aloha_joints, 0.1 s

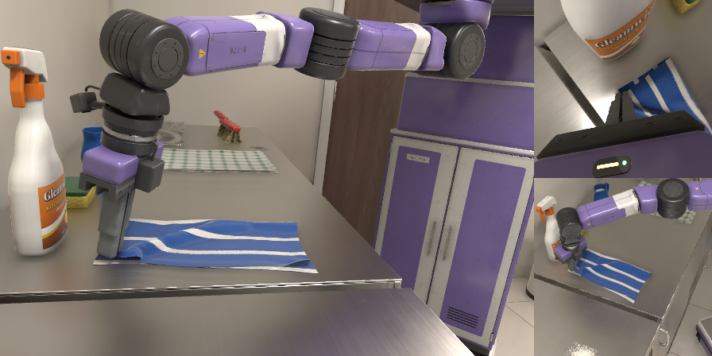R joints 24 89 -106 23 -88 80 -113, 1023 -231 925, 5 -22 -97, -92 -38 4, 2. Torso joints 407. Camera 1330 208 1182, -81 -52 -28, -56 83 8
[0.425, 1.560, -1.857, 0.399, -1.531, 1.391, -1.977, 0.02, 0.407]

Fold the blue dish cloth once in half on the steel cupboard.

[0.452, 1.568, -1.859, 0.456, -1.535, 1.381, -1.945, 0.33, 0.407]
